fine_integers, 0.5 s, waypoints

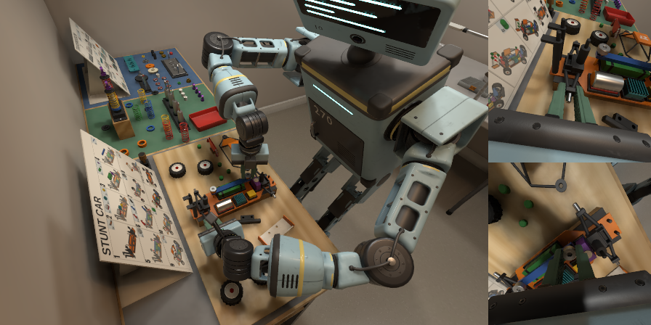R 417 -23 100, 0 0 -100, -90 44 0, 20. L 590 62 60, 0 -85 -53, -100 1 0, 16. Base. Camera 709 437 742, -35 -59 -73, -88 47 4
41680,-2300,9952,16602,-26670,10,2030,58998,6150,5994,16008,-16105,8906,1567,0,0,0

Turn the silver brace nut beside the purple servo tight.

41690,-2299,9955,-47,-31435,134,0,58984,6136,6014,16022,-16093,8916,15,7,2,0
